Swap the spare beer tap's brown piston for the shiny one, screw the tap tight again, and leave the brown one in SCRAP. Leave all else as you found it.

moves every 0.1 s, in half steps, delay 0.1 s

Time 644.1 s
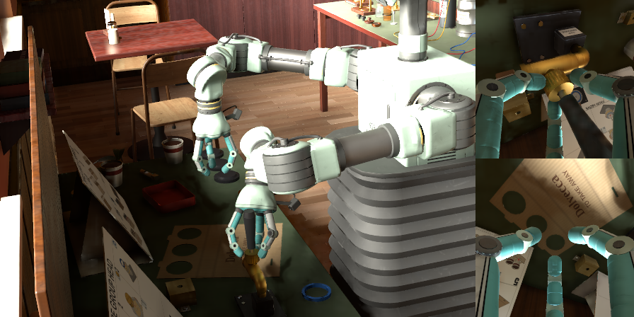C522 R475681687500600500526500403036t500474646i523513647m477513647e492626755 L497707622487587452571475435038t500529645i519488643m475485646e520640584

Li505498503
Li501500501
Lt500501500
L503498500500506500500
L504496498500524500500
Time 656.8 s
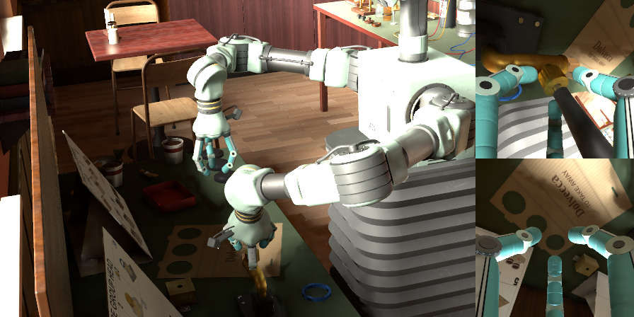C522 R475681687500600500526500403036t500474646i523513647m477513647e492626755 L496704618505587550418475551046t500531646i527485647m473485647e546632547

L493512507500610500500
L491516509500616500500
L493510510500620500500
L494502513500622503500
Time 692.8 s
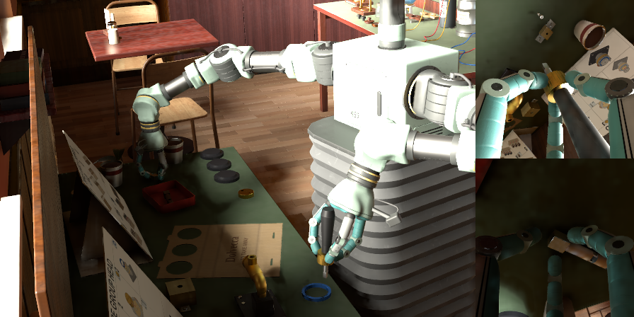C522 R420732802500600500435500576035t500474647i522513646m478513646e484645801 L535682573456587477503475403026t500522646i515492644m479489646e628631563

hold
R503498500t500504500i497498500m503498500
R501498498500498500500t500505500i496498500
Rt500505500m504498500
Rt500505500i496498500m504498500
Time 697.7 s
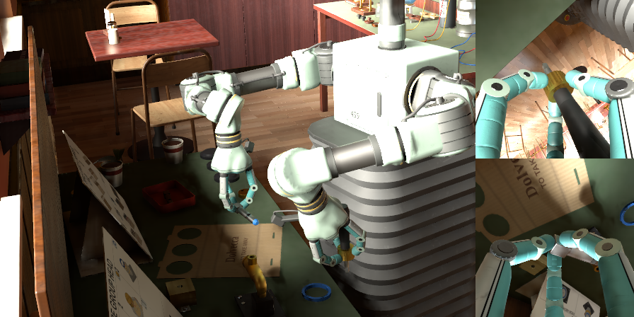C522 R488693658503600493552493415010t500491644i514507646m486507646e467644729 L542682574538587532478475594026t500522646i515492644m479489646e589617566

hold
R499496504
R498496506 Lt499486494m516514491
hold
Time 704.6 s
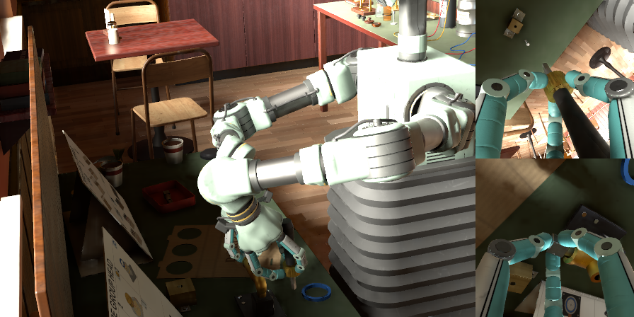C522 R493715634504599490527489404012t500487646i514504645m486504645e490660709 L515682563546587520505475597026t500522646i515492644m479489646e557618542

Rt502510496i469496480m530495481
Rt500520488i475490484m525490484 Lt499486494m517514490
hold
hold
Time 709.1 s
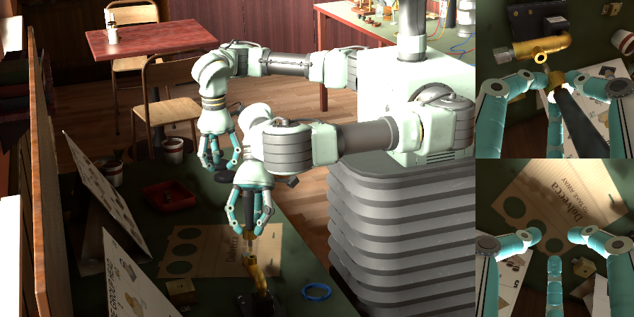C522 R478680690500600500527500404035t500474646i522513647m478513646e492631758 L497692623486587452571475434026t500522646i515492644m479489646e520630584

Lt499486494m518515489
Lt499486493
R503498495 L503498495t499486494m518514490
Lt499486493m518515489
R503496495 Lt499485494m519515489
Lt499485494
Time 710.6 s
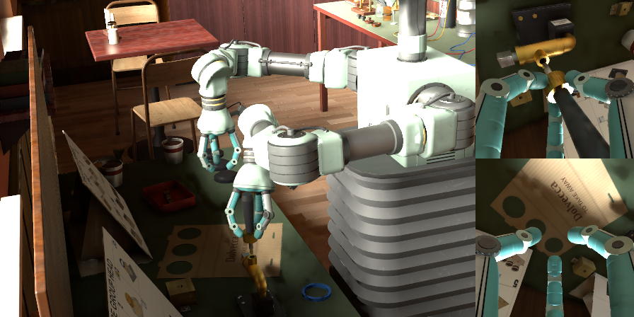C522 R478680689500600500527500404035t500474646i522513647m478513646e492631757 L497695622487590459567478429026t500522646i515492644m479489646e522633578

L502520501t499486494i489505495
L502520501
L501518498
L498512496t499487494i490505494m515513491
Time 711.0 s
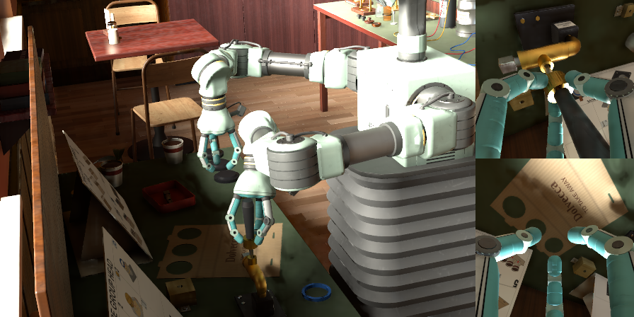C522 R478680689500600500527500404035t500474646i522513647m478513646e492631757 L497699622487590459567478429026t500522646i515492644m479489646e522637579

L500504493t499488495i491505495m515512492
L506500495
L511498498t499487494m516513491
L511498505
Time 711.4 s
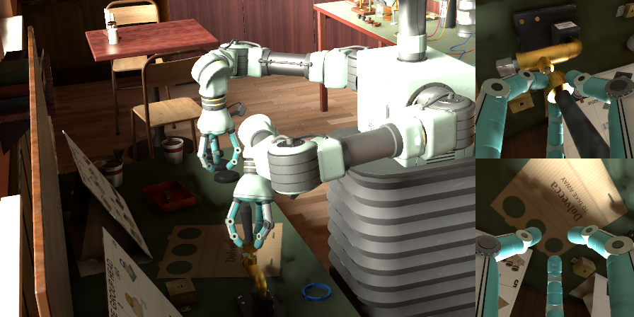C522 R478680689500600500527500404035t500474646i522513647m478513646e492631757 L497700621487590459567478429026t500522646i515492644m479489646e522637578

L504498508
L499498509
L495498504
L494496498
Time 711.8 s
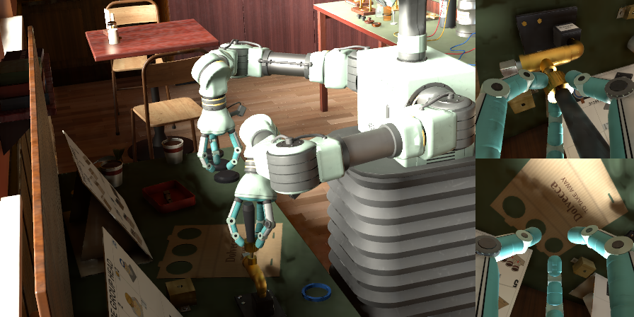C522 R478680689500600500527500404035t500474646i522513647m478513646e492631757 L497700623487590459567478429026t500522646i515492644m479489646e521637579

L498500496498500499500
L502502497494500498500
L507508500491500499500
L506510502
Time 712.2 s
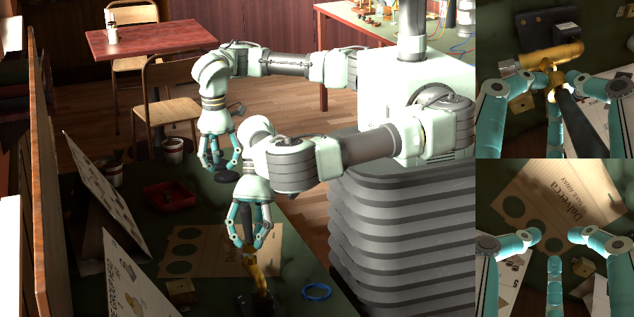C522 R478680689500600500527500404035t500474646i522513647m478513646e492631757 L497701622488589457567475430026t500522646i515492644m479489646e521637581

L504510501
hold
hold
hold
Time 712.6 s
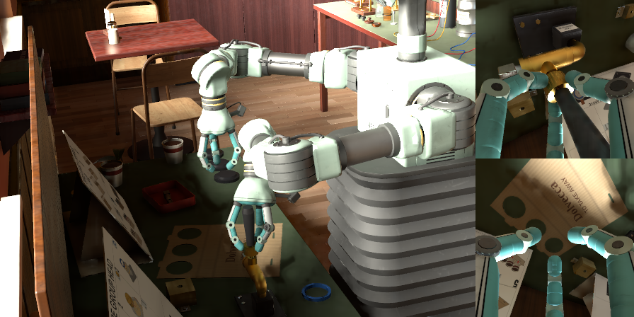C522 R478680689500600500527500404035t500474646i522513647m478513646e492631757 L497702622487589455567474430026t500522646i515492644m479489646e520638581

hold
L507502497503536502500
L509506494505570503500
L514508490505602503500
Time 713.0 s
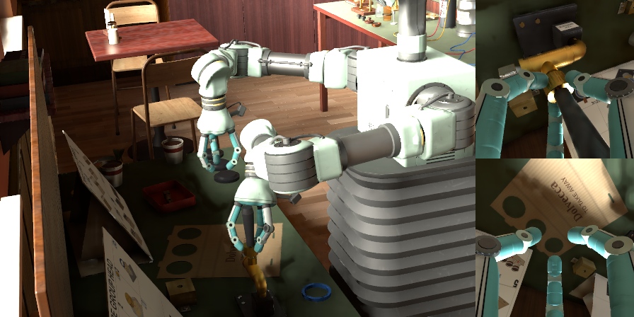C522 R478680690500600500527500404035t500474646i522513647m478513646e492631757 L497703622479589460553476419026t500522646i515492644m479489646e522638578

L513504489503606502500
L511502488500600500500
L504502491500582500500
L503504492500538500500
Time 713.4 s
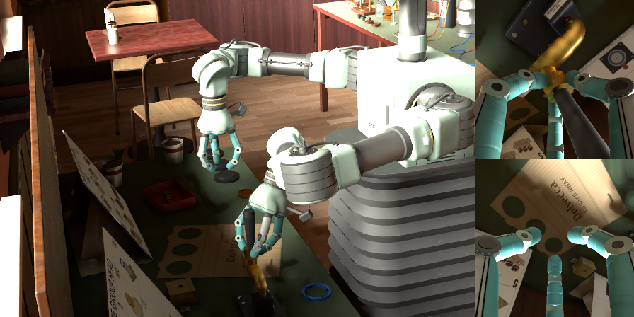C522 R478680689500600500527500404035t500474646i522513647m478513646e492631757 L498704621460589480498477403026t500522646i515492644m479489646e530638565

L502504497500494500500
L505502503500462500500
L504502508500452500500t499487494i490505495m517514490
L503500510500448500500t499486494m518514490
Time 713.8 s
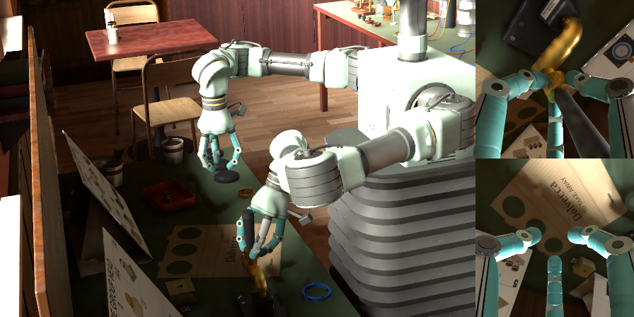C522 R478680689500600500527500404035t500474646i522513647m478513646e492631757 L498705621461589478504477403026t500522646i515492644m479489646e530638565

L501500508500448500500
L499498509500448500500t499486494i489506494m519514489
L496498509500450500500t499486494m518514490
L494496505500450500500t499486494i489505494
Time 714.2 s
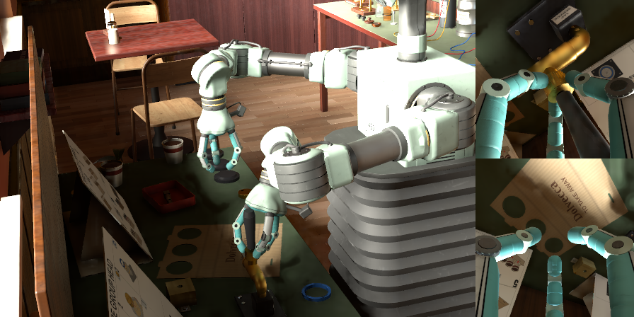C522 R478680689500600500527500404035t500474646i522513647m478513646e492631757 L498705622471589466537477410026t500522646i515492644m479489646e524640574

L492496501500450500500t499486494
L493496500500452500500t499487494i490505495m517513490
L494498498502454501500t499487494
L498500499502468501500
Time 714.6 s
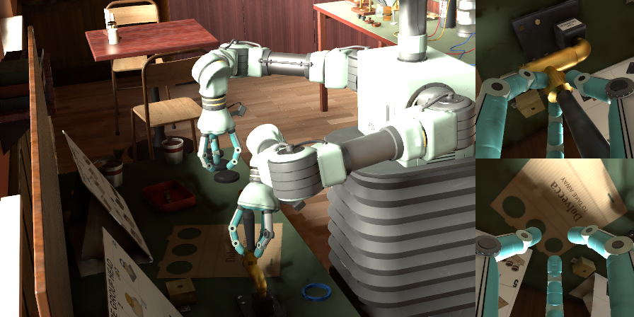C522 R478680689500600500527500404035t500474646i522513647m478513646e492631757 L497705622483589459561477424026t500523646i516493644m480489646e522641579

L503502500500482503500t499485493i489504494m518514489
L503504500t499484493i488504494m519514489
L503506500
L503504500500500500500t499484493i487505493m520515488
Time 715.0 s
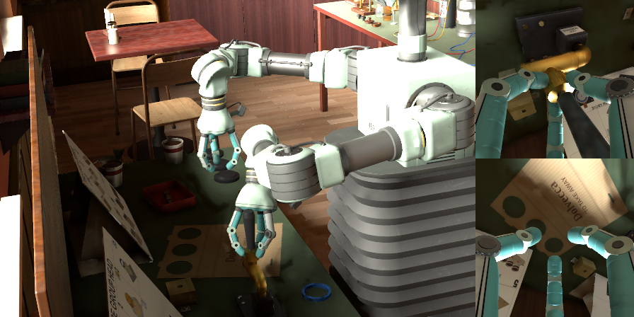C522 R478680689500600500527500404035t500474646i522513647m478513646e492631757 L497706622486589457567477430026t500523646i516493644m480489646e521642580

hold
Lt499484492m519515488
Lt499484493
Lt499483493m520515488
L501500498500502500500t499482492i486506493m522516487
L503500500500518500500t499482492
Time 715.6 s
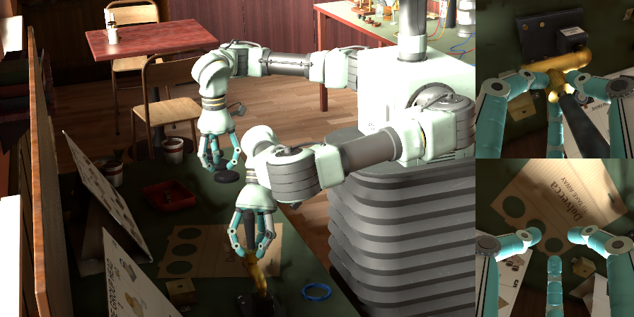C522 R478680689500600500527500404035t500474646i522513647m478513646e492631757 L497706622486589457567477430026t500523646i515493643m480490646e521642580

L504500498500536500500t499483492m520515488
L508500496500564500500t499484492i487505493m519514489
L509500494500582500500t499484493
L509500491500596500500t499484493i488505494m521515488
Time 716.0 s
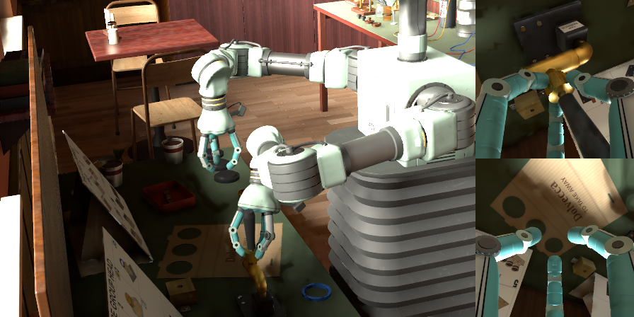C522 R478680689500600500527500404035t500474646i522513647m478513646e492631757 L497706622479589460554477419026t500523646i515493643m479490646e522641578

L507500490502600501500t499482492i487506493m522515486
L505500489502602501500t499482492e559494414
L505500489500602503500t499482492m522515487
L504500488500602503500t499482492m521515488
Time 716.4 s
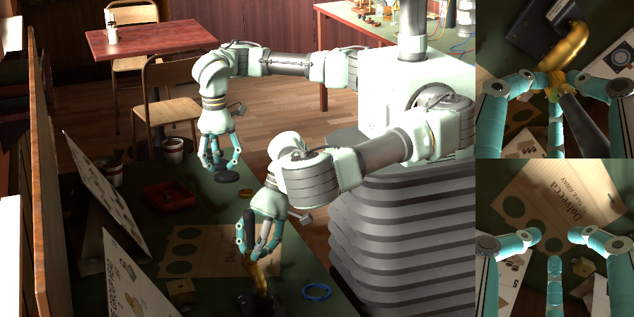C522 R478680689500600500527500404035t500474646i522513647m478513646e492631757 L498706621458589482492477403025t500522645i515493643m480490645e532639562

L503500490500600503500t499482492m520515488
L501500488500600503500t499483492e585498418
L500500490502600504500t499483492m519515488e580492432
L498500489502602504500t499483492i488506494m519514489e571482445
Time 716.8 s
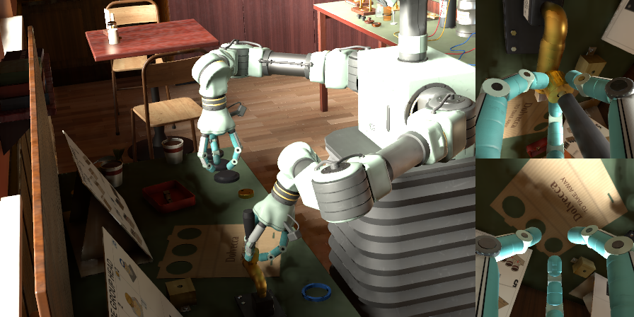C522 R478680689500600500527500404035t500474646i522513647m478513646e492631757 L498706620454589506444477420025t500522645i515492643m479489646e543639550

L497498490502600504500t499484492
Re500498497 L496498492502594504500t499483492e533468477
Re500498497 L495498494503586502500t499483492m520515488e514468490
L493498495503582502500t499483492m522515487e499472502
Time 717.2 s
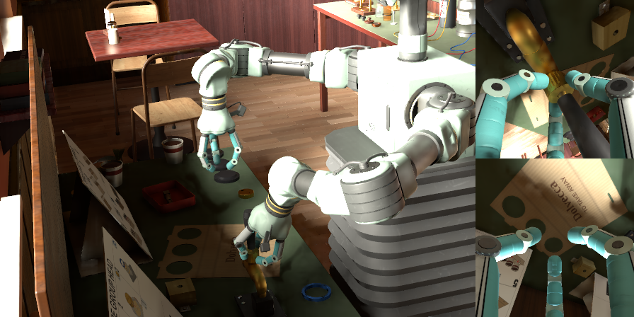C522 R478680689500600500527500404035t500474646i522513647m478513646e492631757 L498706619465588532409476466026t500522645i515492643m479489646e553635542

Re498506496 L493498495503578502500t499483492m521515488
L492498497503578502500t499483492m520514488
L492498497503580502500t499484492
L491498499502584501500t499484492
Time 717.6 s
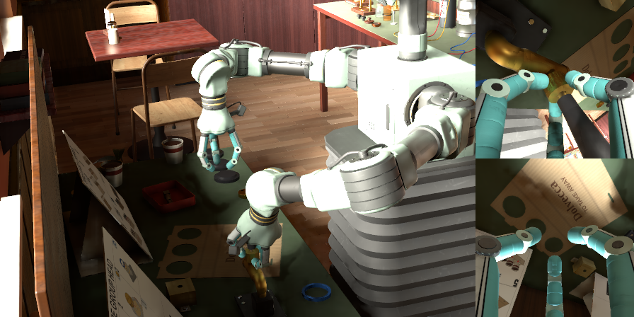C522 R478680689500600500527500404036t500474646i522513647m478513646e492631757 L497706619486587547405475518026t500522645i514492643m479489646e551631544

L492498501502588501500t499484493i489506495
L490498503500594500500t498484492m522515487
L492498504500598500500t498484492i489507494
L491498506500600500500t498484492
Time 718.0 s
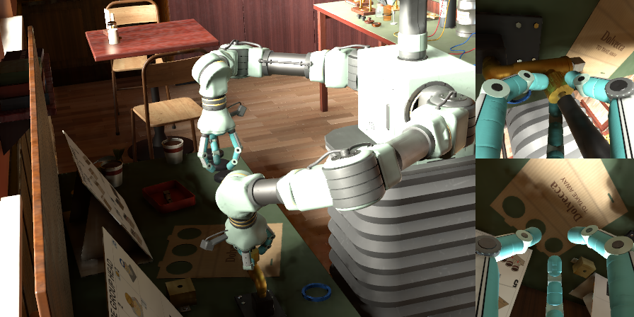C522 R478680689500600500527500404036t500474646i522513647m478513646e492631757 L496706619509587549423475558026t500522645i514492643m478489646e544632549

L493496507500600500500t498484492
L494496508500600500500t498484492m523515486
L496496509502602501500t498483492
L496496509502602501500t498483492
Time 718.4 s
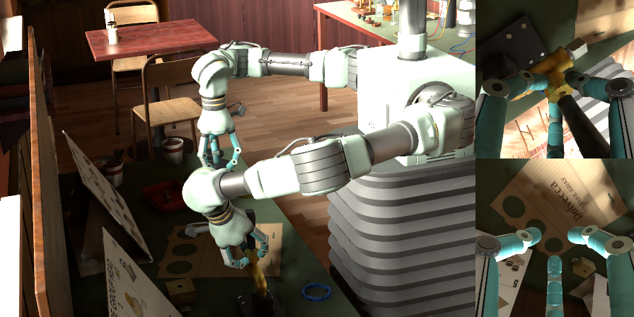C522 R478680689500600500527500404036t500474646i522513647m478513646e492631757 L495706619538587532477475594026t500522645i514492643m478489646e528630568

L497496510500600500500t498483492
L499496512499600502500t498483492
L502496511499600502500t498484492
L502496511499600502500t498484493
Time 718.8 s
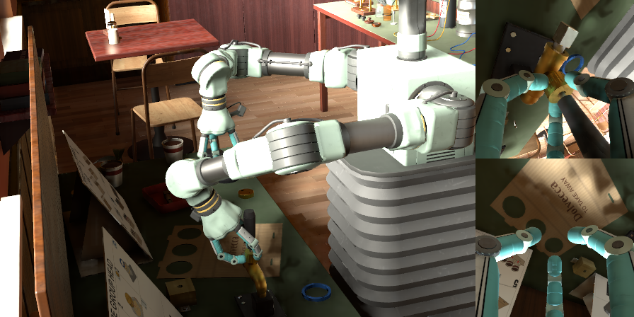C522 R478680689500600500527500404036t500474646i522513647m478513646e492631757 L495706621550587505535475590026t500522645i514492643m478489646e520626584

L505496511500600500500t498484492
L506496509500600500500t498484492
L507496507500588500500t498484493i489506495m522514487
L505496506500568500500t498484493m524515486
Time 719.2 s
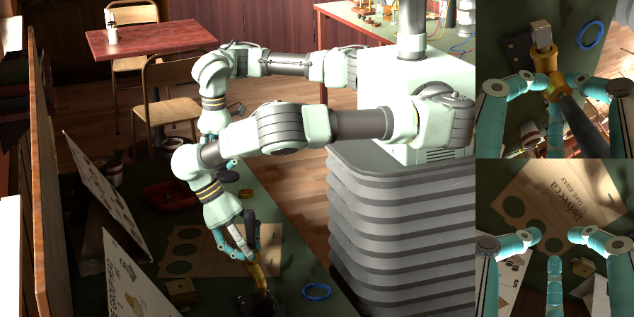C522 R478680689500600500527500404036t500474646i522513647m478513646e492631757 L495706622543587476580475554026t500522645i514492643m478489646e516621596

L503498502500542500500t498484493
L502498501500522500500t498484493i490506495m521514488
Lt499485493
Lt499486494i491505496m520513489
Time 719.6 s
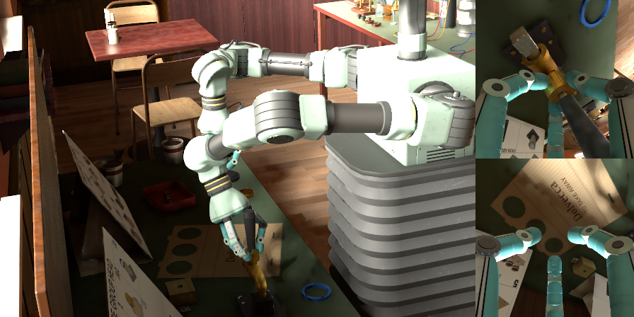C522 R478680689500600500527500404036t500474646i522513647m478513646e492631757 L495706622536587466591475532026t500522646i514492643m479489646e516619598

Lt499486494i492504496m519512489
Lt499487494m518512490
Lt499494498i496502499m509506496
Lt500500499i500500501m500500501
Lt500501500i501499500m499499500
Lt500502500i502498500m498498500
L504498498t500503500i504498500m497498499
Lt500505500i508495501m496497499
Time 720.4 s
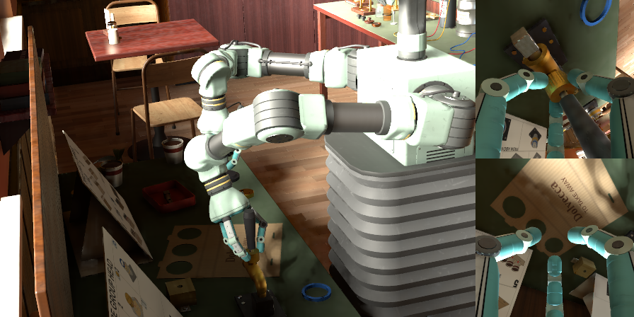C522 R478680690500600500527500404036t500474646i522513647m478513646e492631757 L495706622536587465591475532032t500526646i517491644m476488647e516619598

Lt500505500i508495502m497497500
Lt500503500i507495502m499498500
hold
Li503498501
